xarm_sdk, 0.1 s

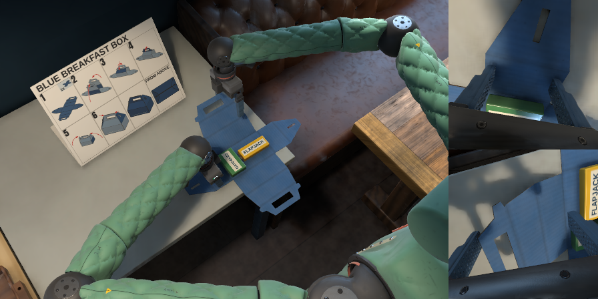R 793 67 88, -20 -2 -98, -97 -10 20, 110. L 628 224 16, 2 -26 -97, 100 9 0, 70. Camera 31 549 1387, 42 -26 -87, -50 -86 1
right.set_servo_cartesian([792.9, 67.2, 87.5, 168.3, -0.1, -84.2])
right.set_gripper_position(850)
left.set_servo_cartesian([628.1, 223.5, 15.7, 180.0, 14.9, 95.3])
left.set_gripper_position(544)

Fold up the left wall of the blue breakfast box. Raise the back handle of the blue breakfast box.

right.set_servo_cartesian([768.1, 64.9, 123.0, 168.2, -0.1, -84.2])
left.set_servo_cartesian([627.3, 223.1, 10.3, 180.1, 15.0, 95.6])
